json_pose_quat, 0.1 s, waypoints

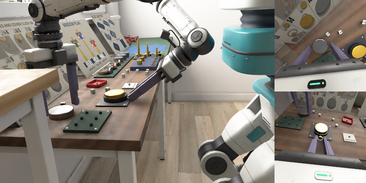R 432 61 20, 79 -6 -62, -7 -100 0, 24. L 629 171 30, 0 0 -100, -56 -83 0, 88. Base. Camera 337 804 272, 11 -95 -31, -99 -9 -6
{"right": {"position": [0.432, 0.061, 0.020], "rotation": [0.016, 0.898, -0.032, 0.438], "gripper": 0.024}, "left": {"position": [0.629, 0.171, 0.030], "rotation": [0.001, -0.956, 0.294, 0.001], "gripper": 0.088}, "base": [0.000, 0.000, 0.000]}

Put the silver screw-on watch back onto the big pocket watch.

{"right": {"position": [0.433, 0.060, 0.019], "rotation": [0.014, 0.898, -0.032, 0.438], "gripper": 0.014}, "left": {"position": [0.629, 0.171, 0.023], "rotation": [0.000, -0.955, 0.298, 0.000]}}
